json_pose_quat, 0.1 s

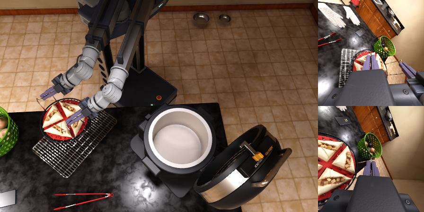R 167 -744 328, -49 -69 -54, -74 0 67, 3. L 344 -749 326, -42 -72 -55, -79 -1 61, 3. Camera 885 -857 1299, -28 38 -88, 76 65 4
{"right": {"position": [0.167, -0.744, 0.328], "rotation": [0.479, 0.707, -0.520, 0.008], "gripper": 0.003}, "left": {"position": [0.344, -0.749, 0.326], "rotation": [0.472, 0.708, -0.524, 0.052], "gripper": 0.003}}

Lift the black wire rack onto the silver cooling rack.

{"right": {"position": [0.168, -0.745, 0.301], "rotation": [0.479, 0.708, -0.519, 0.009], "gripper": 0.000}, "left": {"position": [0.342, -0.749, 0.299], "rotation": [0.472, 0.707, -0.524, 0.051], "gripper": 0.000}}
